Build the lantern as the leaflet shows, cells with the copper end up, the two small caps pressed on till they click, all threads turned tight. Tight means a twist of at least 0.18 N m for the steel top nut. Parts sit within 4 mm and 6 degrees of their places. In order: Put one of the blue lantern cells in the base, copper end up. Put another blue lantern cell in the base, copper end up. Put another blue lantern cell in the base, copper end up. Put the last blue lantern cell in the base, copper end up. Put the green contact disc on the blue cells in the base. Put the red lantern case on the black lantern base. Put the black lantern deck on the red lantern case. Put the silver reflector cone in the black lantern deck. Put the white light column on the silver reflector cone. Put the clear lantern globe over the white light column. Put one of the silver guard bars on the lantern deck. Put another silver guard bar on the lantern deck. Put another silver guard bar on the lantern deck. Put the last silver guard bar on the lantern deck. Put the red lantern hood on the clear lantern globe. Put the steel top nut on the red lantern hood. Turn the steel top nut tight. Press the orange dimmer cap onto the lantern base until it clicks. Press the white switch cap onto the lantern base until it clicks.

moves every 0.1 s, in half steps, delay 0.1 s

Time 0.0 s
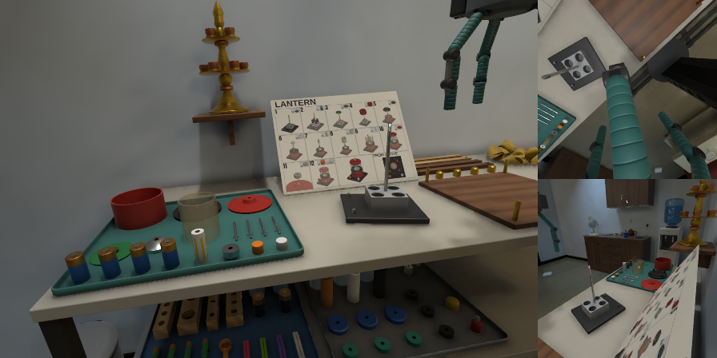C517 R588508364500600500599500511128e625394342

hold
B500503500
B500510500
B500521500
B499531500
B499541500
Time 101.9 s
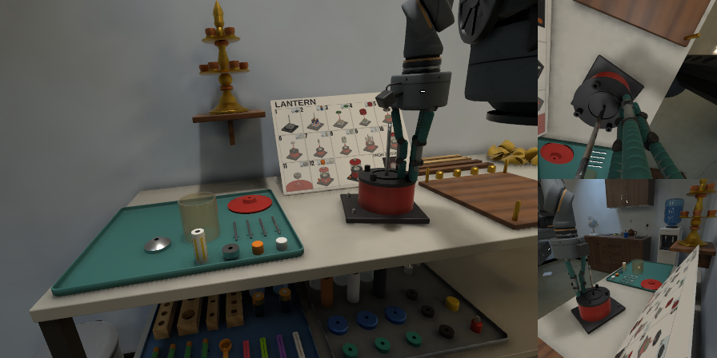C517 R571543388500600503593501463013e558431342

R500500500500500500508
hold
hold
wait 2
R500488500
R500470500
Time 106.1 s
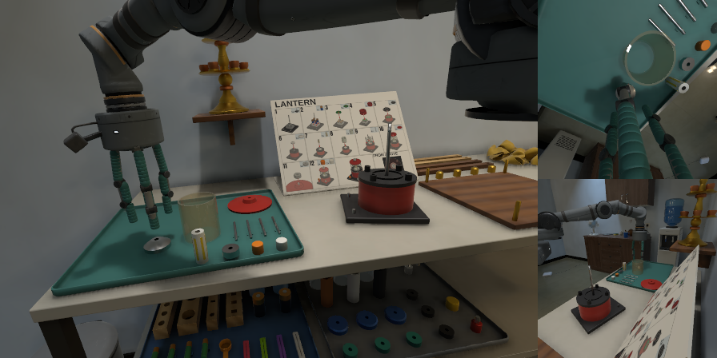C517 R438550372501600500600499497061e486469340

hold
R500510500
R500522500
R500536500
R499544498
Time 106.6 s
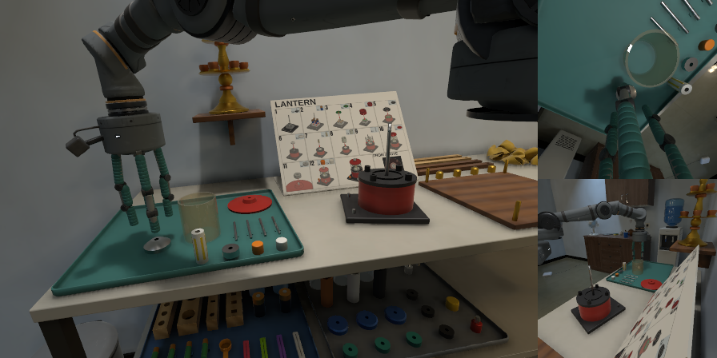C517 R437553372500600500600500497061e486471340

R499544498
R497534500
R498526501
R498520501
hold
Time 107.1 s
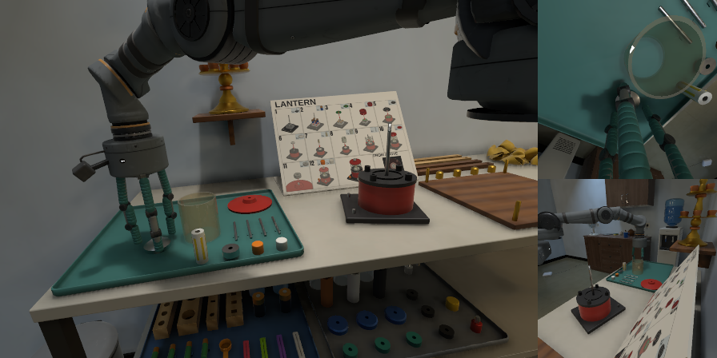C517 R437563371501600500600499497061e485477340

R500502500
hold
R500500500
hold
R500500500500500500482
R500500500
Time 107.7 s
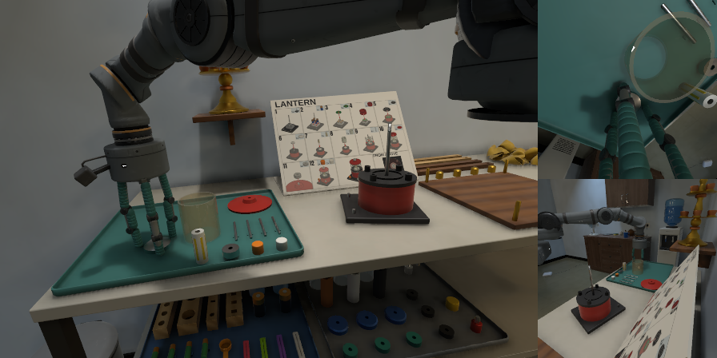C517 R437564371500600500600500497061e485477340

hold
hold
hold
hold
R500500500498500501492
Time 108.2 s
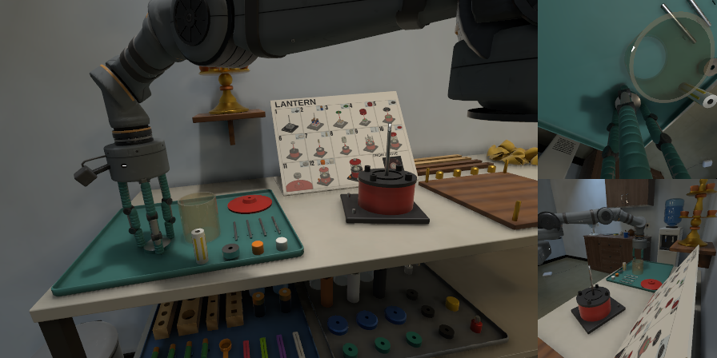C517 R437564371500600500600500497050e485477340

hold
R500500500500500500500
hold
hold
hold
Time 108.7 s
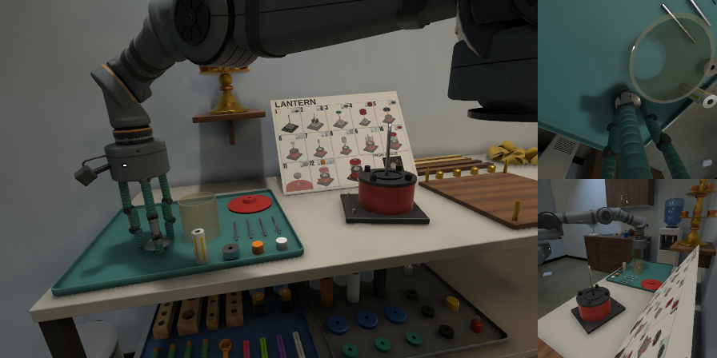C517 R437564371500600500600500497050e485476340

hold
R500488500
R500472500
R500446500
R504424499
R511406502e513450494
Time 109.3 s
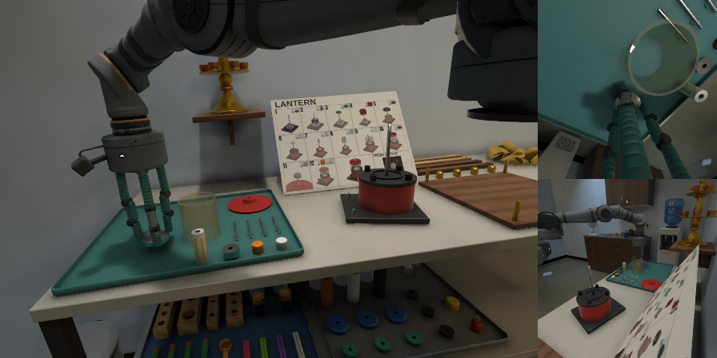C517 R437555372500600500600500497050e486469340

R519400503e516442499
R542406507e528426495
R566422517499502498500
R586444523
R596462523500502497500
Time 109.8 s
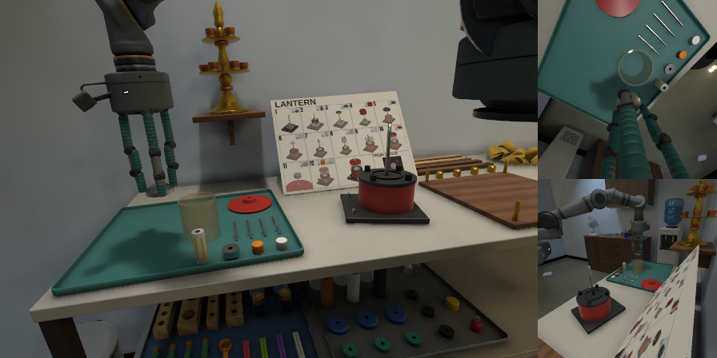C517 R447532375499600500600501496050e496449337

R603474526
R604478527499502496500
R604480527498504497500
R604480527
R604480527499502498500
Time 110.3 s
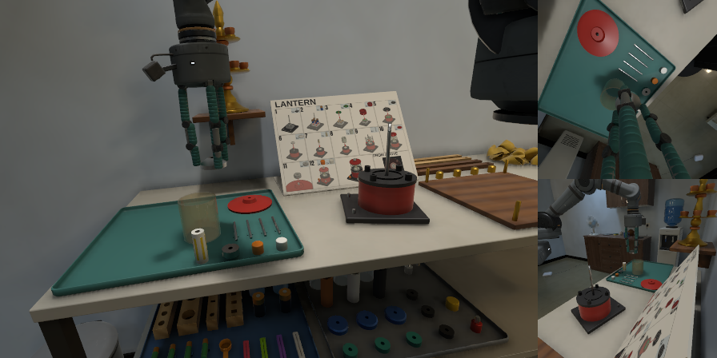C517 R475525382499600500600501494050e512435336

R603480528500502497500
R603480528
R604480530499502498500
R604480530499504498500
R603480528
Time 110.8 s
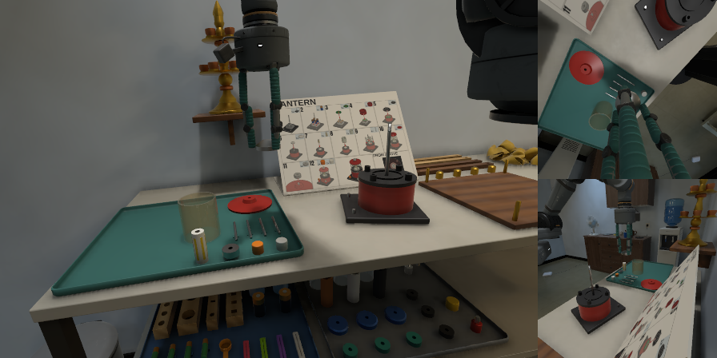C517 R502519389499600500600501492050e527427337

R602480527499502498500
R602480527
R603480528499504498500
R603480528
R600480528
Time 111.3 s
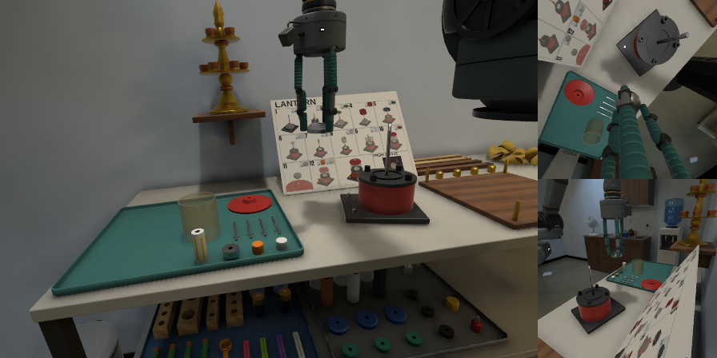C517 R530513397500600500599500489050e541423341

R600478528500502500500e544500518
R600480528
R596482526499502498500
R580486524500502497500
R561496518
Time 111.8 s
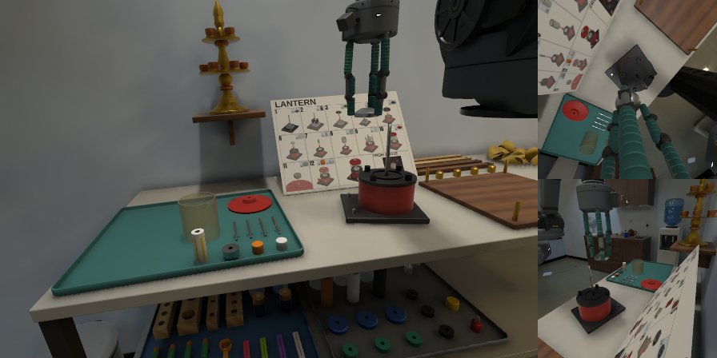C517 R558507405500600500599500488050e552423347

R536508509
R515518504500502500500
R504514502
hold
hold
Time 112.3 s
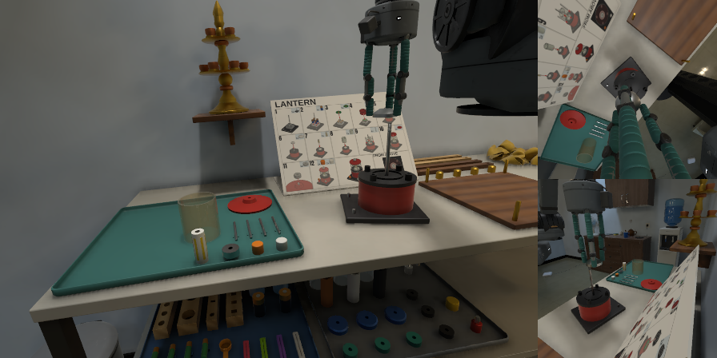C517 R563510406500600500599500487050e555424349

hold
R500502486
R501504473
R499504464
R499506464
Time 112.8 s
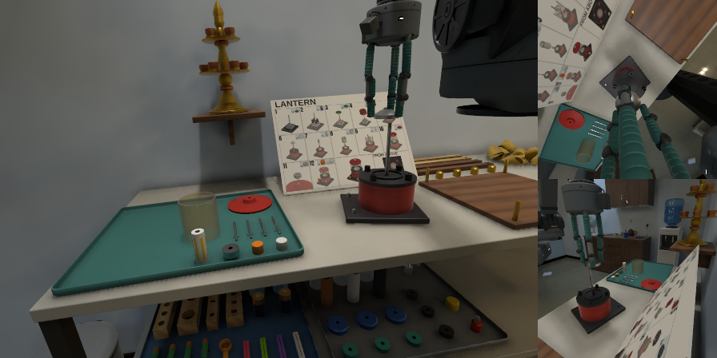C517 R564510403500600500599500487050e554422344

R500512478
R500516493
R500514500
R500510500
R499506498
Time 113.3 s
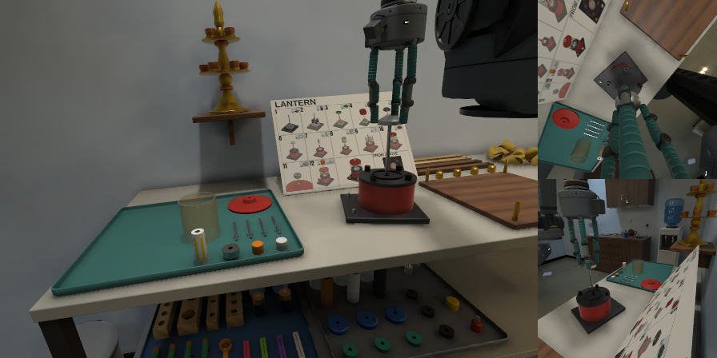C517 R563514399500600500599500487050e554422343

R500502500502500499500
R500500500
hold
R500500500
R500508500
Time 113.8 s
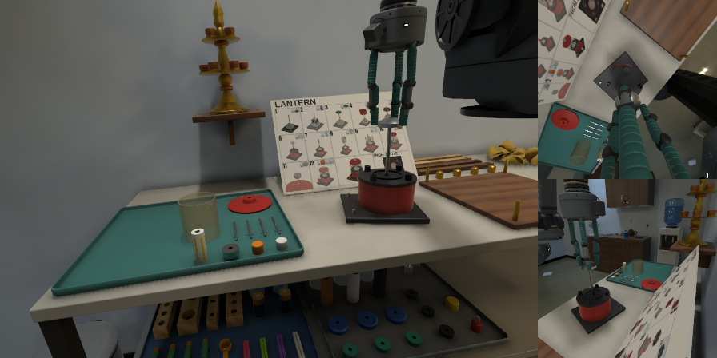C517 R563514398500600500599500487050e554422342

R500522500
R500540500
R500554500
R501562502
R501566502
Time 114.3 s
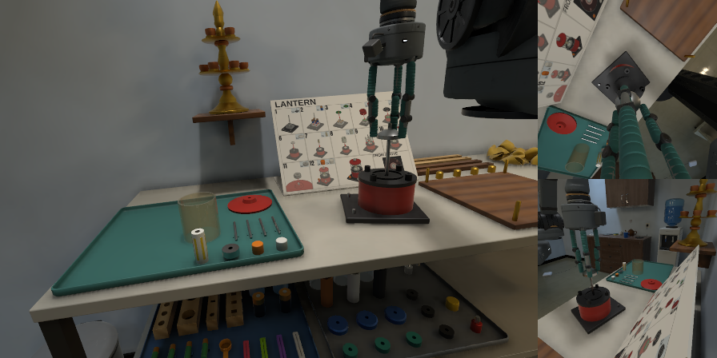C517 R563524399500600500599500487050e554426346

R500566500
R500560500
R500548500
R500536500
R500524500
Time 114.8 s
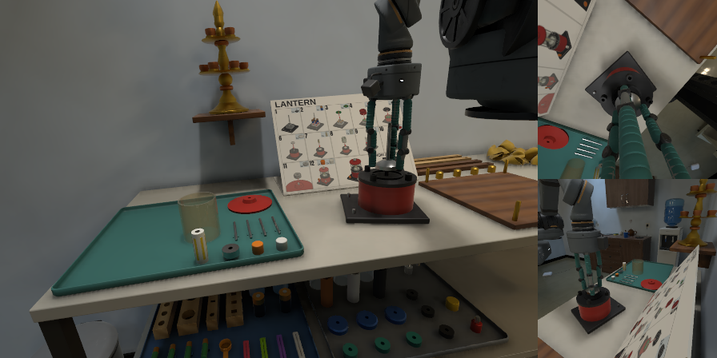C517 R563540399500600500599500487050e555431351

R500514500
R500506500
hold
hold
R500500500500500500510
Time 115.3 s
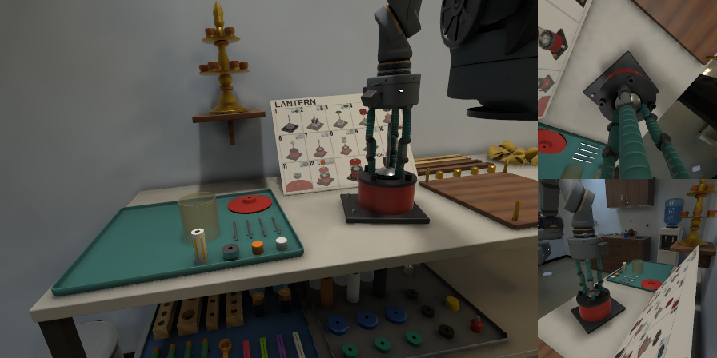C517 R563542399500600500599500487050e555432352

R500500500500500500506
hold
hold
hold
hold
R500488500
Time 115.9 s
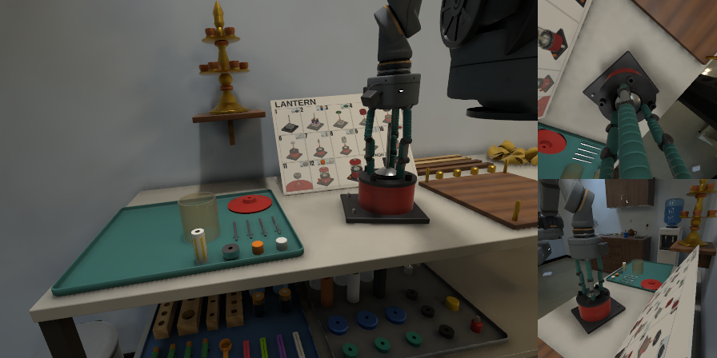C517 R563542399500600500599500487056e555432352

R500470500
R500444500
R500422500
R499404498
R499396498
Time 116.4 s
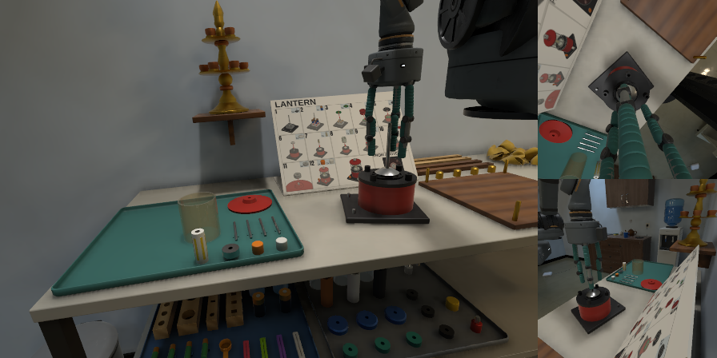C517 R563523398500600501599500487056e554425345

R496402498
R491418497498500501476
R475450488
R455480480
R432508472
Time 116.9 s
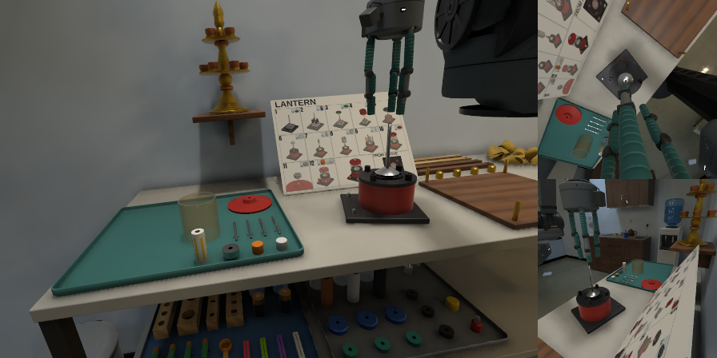C517 R558508396500600501599500487042e551419338

R414528465e461508471
R408536462
R405536459
R405536462
R405538462
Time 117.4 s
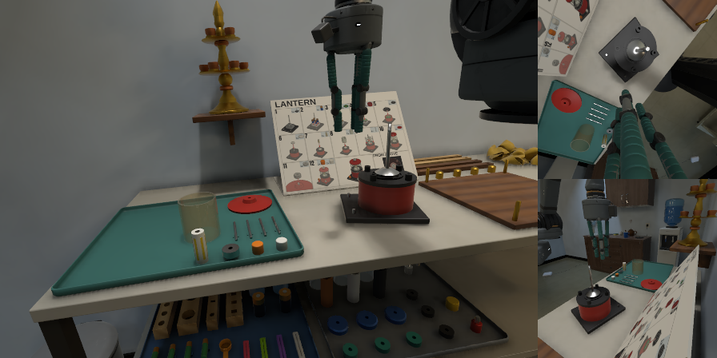C517 R534517386500600500599500487032e540421331

R405538462
R404536460
R405536462
R405536462
R405536462
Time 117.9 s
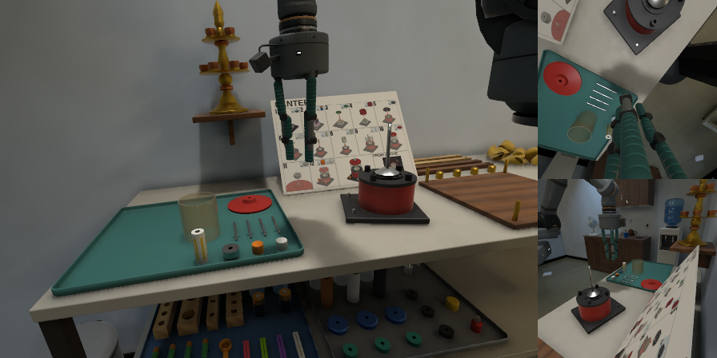C517 R508527375501600500599499487032e528425327

R405536462
R405536462
R407536460
R405536462
R406536463
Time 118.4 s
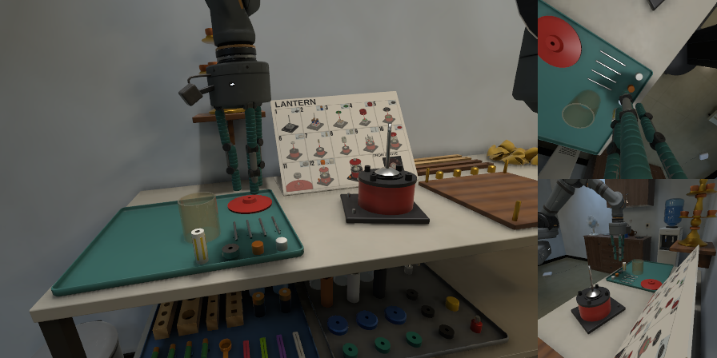C517 R482537365501600500599499487032e513433324

R412534464
R422530469
R444522478
R465512488
R485504496
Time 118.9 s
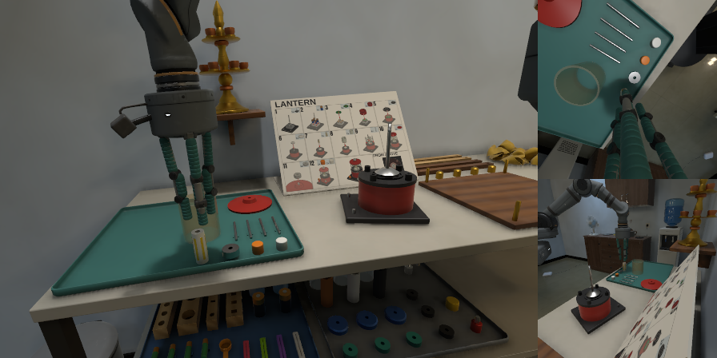C517 R463544357501600501599499487032e502441323

Re503506493
R500500500
hold
R501502502
R501512502
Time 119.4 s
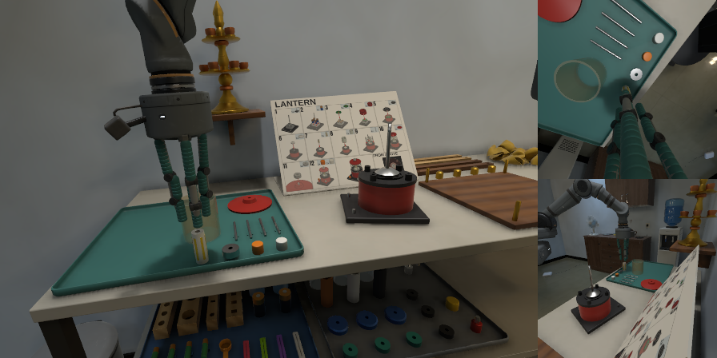C517 R463545357500600501599500487032e502442322

R500524500
R499534498
R497536500
R500532500
R500524500
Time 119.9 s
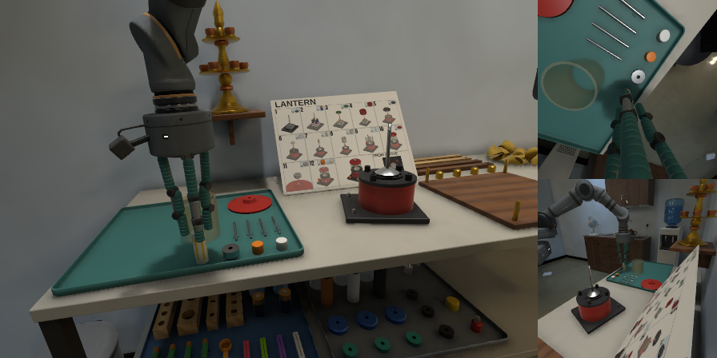C517 R463553357500600500599500487032e500446323

R500514500
hold
hold
R500500500498500501481
hold
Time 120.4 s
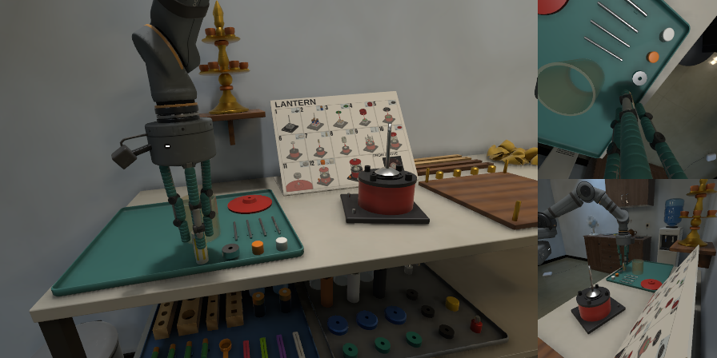C517 R463554357500600500599500487032e500447324

hold
hold
hold
hold
R500500500500500500492
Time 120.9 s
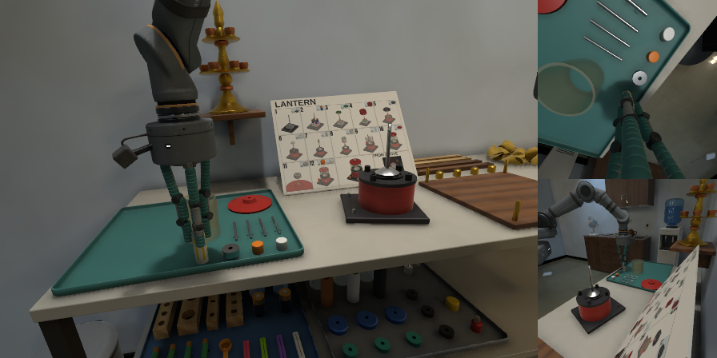C517 R463555357500600500599500487021e500447324

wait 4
R501486502
R507472503
R523454508
R541444517
R565444530
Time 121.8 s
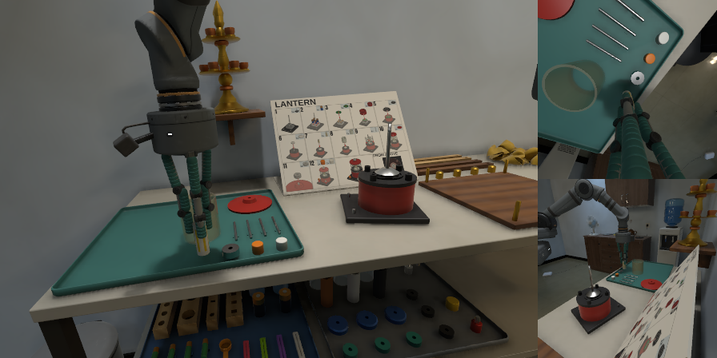C517 R466547358499600500599501487021e505440323

R584452539
R592456541
R592456541
R592456541
R592456541
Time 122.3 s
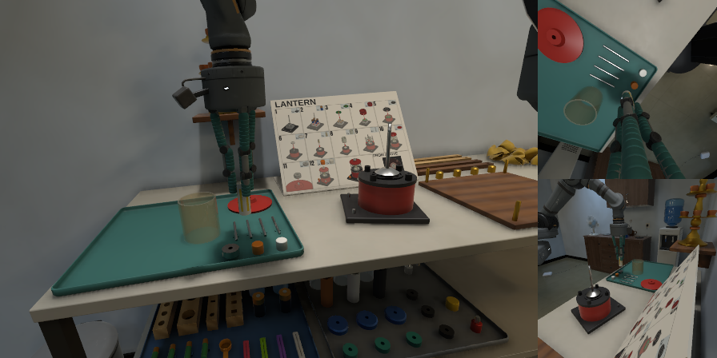C517 R489534369499600500599501487021e520429326

R593456542
R593454542
R592456541
R590456542500500497500
R590456542
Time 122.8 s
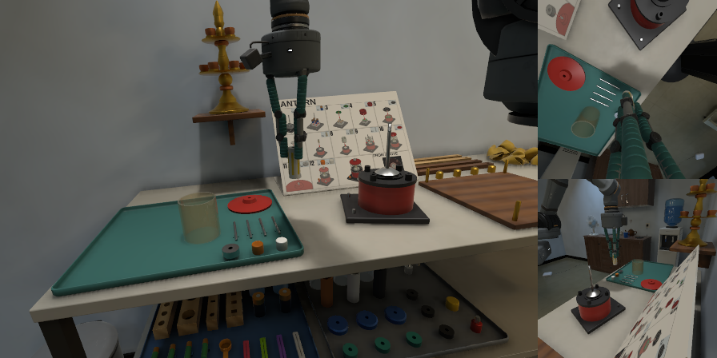C517 R514522380499600500599501487021e533422329

R591456544
R593456542
R590456542
R589456540
R590456542
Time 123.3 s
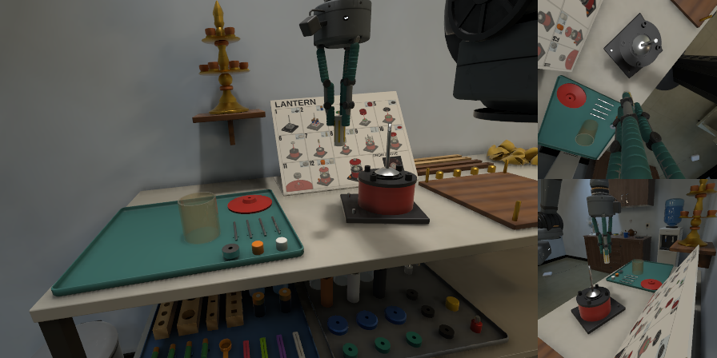C517 R538509391500600500599500487021e544419334

R590456542
R586458540
R571468531
R552482525e523510526
R530502515
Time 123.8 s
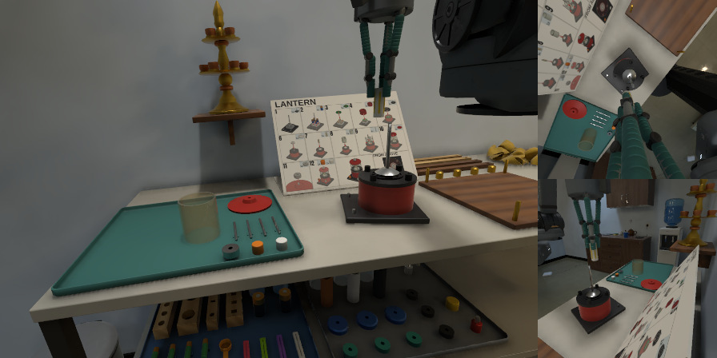C517 R560499401500600500599500487021e554420343

R513516505
R504512502
R500504500
hold
hold
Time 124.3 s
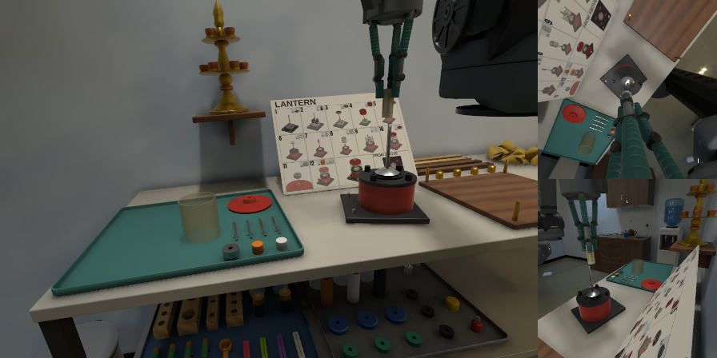C517 R563501403500600500599500487021e554421344

R501502492
R500506483
R499508481
R500510486
R500512490
R500512497
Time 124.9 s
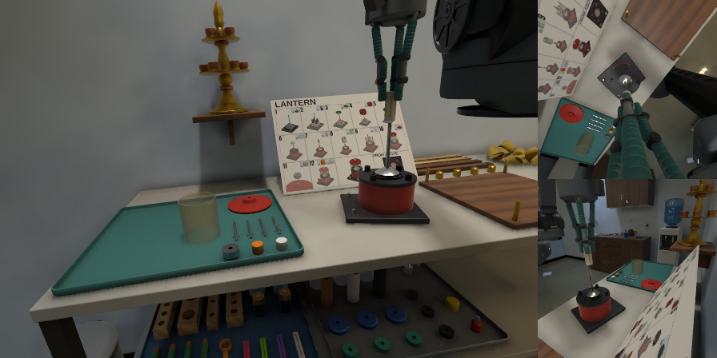C517 R563503399500600500599500487021e554420341

R500512500
R500510500
hold
R500500500
hold
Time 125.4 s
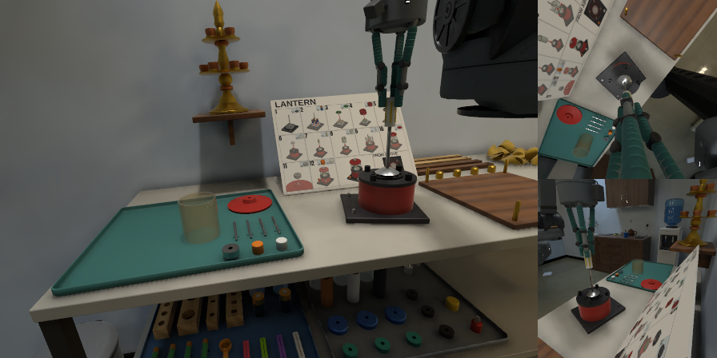C517 R563505399500600500599500487021e554420341

hold
R500512500
R500526500
R500544500
R500560500
R501568502
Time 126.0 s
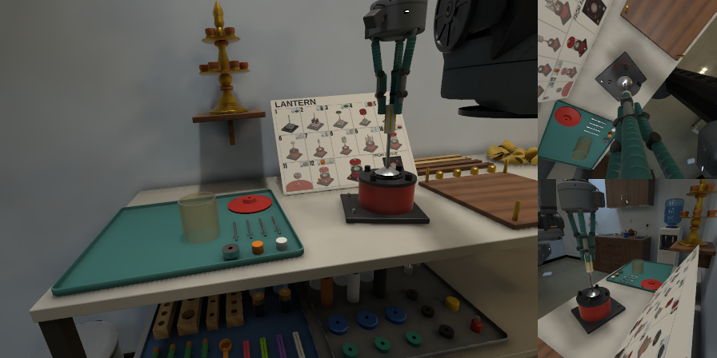C517 R563514399500600500599500487021e554422343

R500568500
R500558500
R500542500
R500526500
R500516500
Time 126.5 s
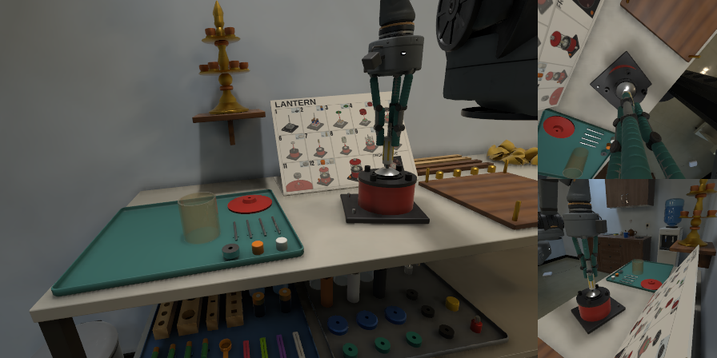C517 R563528399500600500599500487021e554426347

R500508500
hold
hold
R500502500500498500510
R500502500500498500509
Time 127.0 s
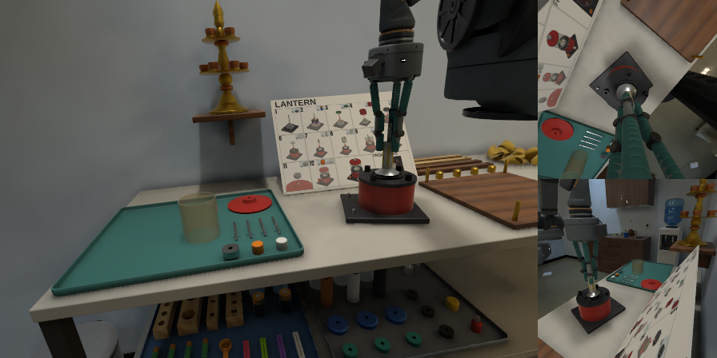C517 R563529399500600500599500487021e554427347

hold
hold
hold
hold
R500486500
R500470500
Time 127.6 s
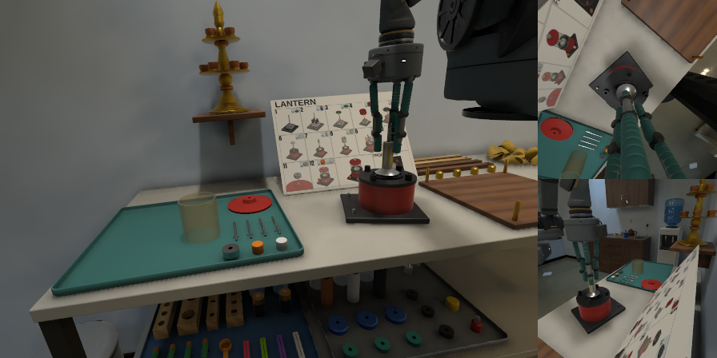C517 R563529399500600500599500488030e554426347

R500444500
R497426500500500500540
R486430498500500500540
R472450495497500500540
R447480491497500500540
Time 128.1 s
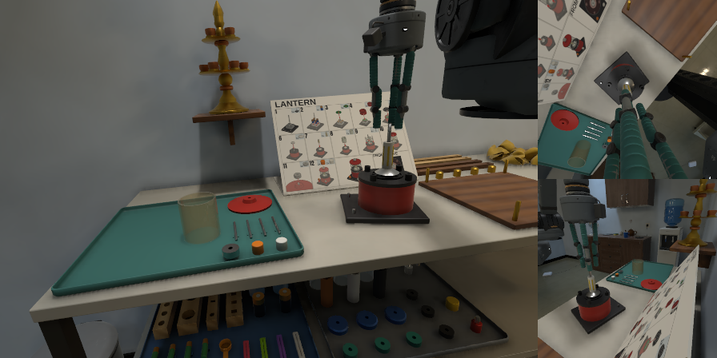C517 R561513398500600501599500488042e552421341

R423506488500500500540
R404522484500500500533
R397526482
R395528483
R395530483
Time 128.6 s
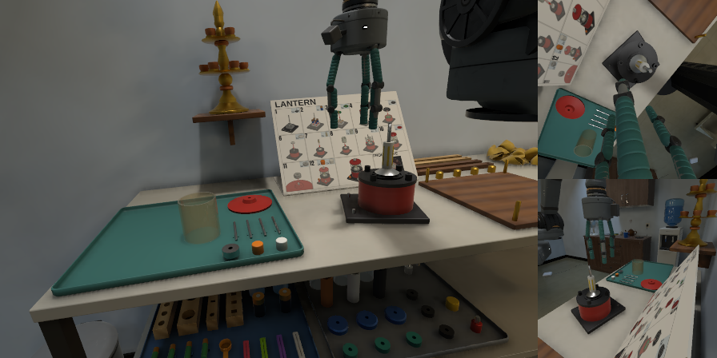C517 R539516395501600500599499487086e541423338

R395530483
R395530483e448528495
R395528483
R394528481
R394528484
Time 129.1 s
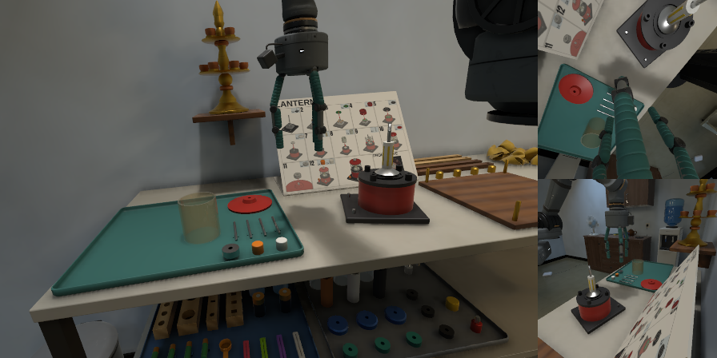C517 R510524390501600500599499487088e527430338

R394530484
R395530483
R395528483
R395528486
R396528484
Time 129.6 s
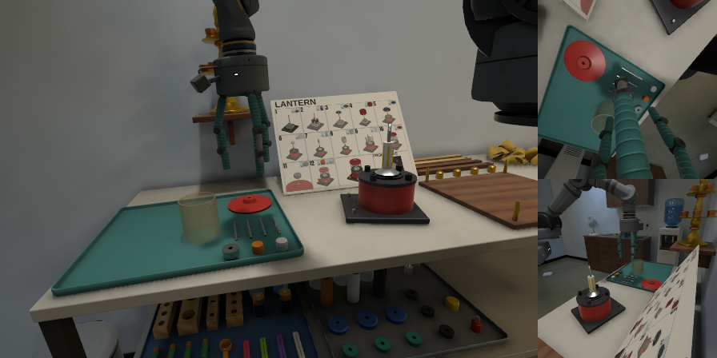C517 R481532385501600500599499487088e511440339

R402528485
R413524487
R437516493
R462510497
R484504501
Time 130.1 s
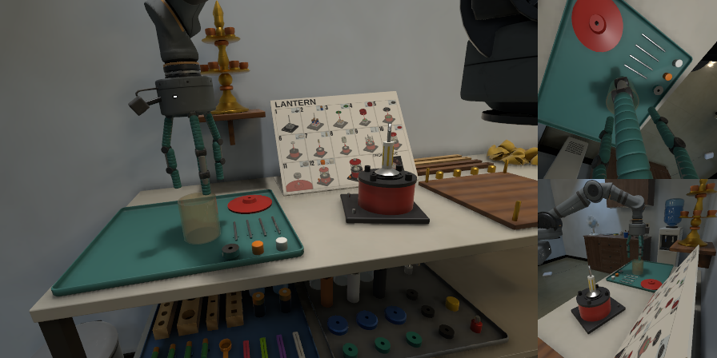C517 R459538381502600500599498487088e499450341

R496500501500500503500
hold
hold
R500512503
R500526503
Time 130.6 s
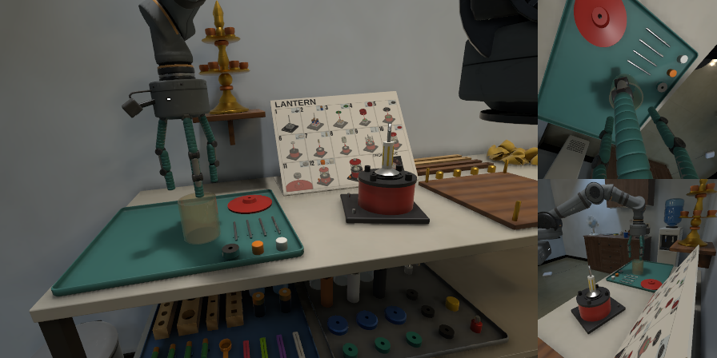C517 R458539381500600500599500487088e499451341

R500534503
R501534502
R500530500
R500524500
R500514500
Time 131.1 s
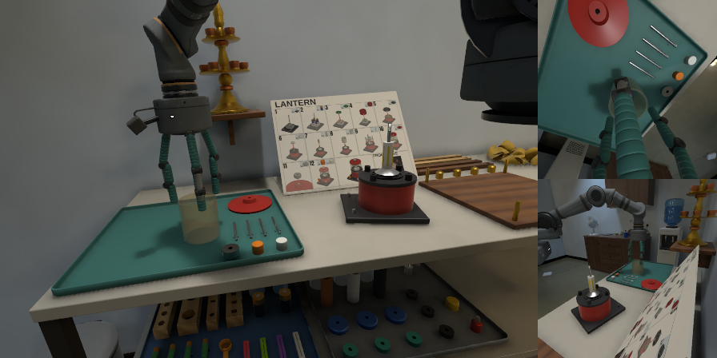C517 R458547381500600500599500487088e498455342

hold
R500500500
hold
R500500500500500500481
hold
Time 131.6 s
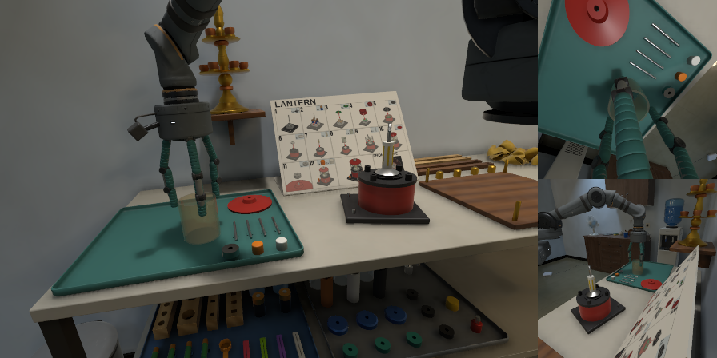C517 R458549381500600500599500488087e498455342

hold
hold
hold
hold
hold
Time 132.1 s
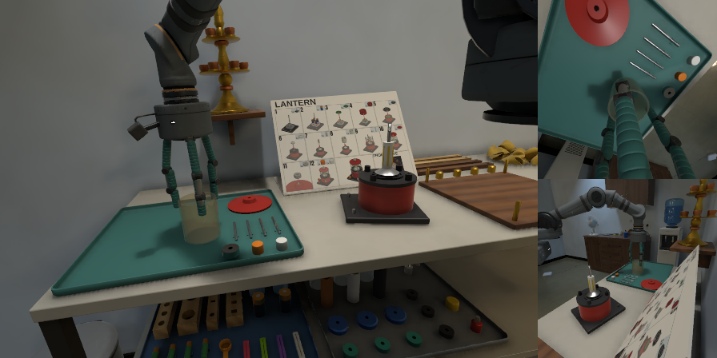C517 R458548381500600500599500488077e498455342

hold
R503488500
R511474502
R533460506
R557454509
R578448511
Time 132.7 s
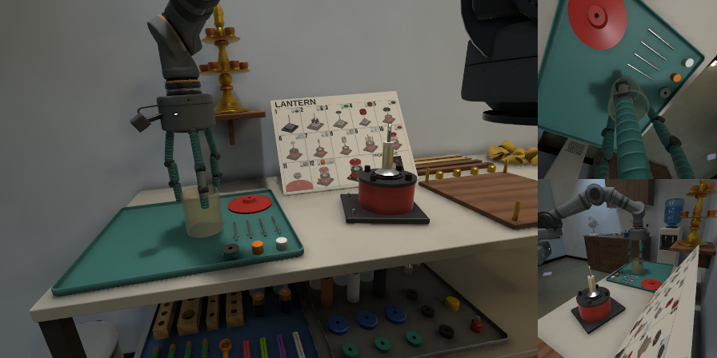C517 R465541383500600500599500488077e503448341

R592446514
R596446516
R597446513
R597446513e557458487
R598446515e555464488
